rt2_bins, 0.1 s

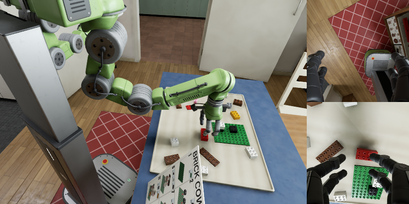R 298 -524 956, 2 -1 -100, 80 60 1, 46, tips 18 -31 146, 18 31 146, -18 31 147, -18 -31 147. L 489 358 997, 0 0 -100, 0 -100 0, 126, tips 18 74 147, 18 -74 147, -18 -74 147, -18 74 147. Base. Camera -299 -654 1580, 62 44 -65, 59 -81 1

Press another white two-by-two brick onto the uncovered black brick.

0 113 138 126 128 128 135 162 128 128 128 128 128 128 128 128 128 128 128 128 128 128 128 128 128 128 0 128 128 128 128 128 128 128 128 128 128 128 128 128 128 128
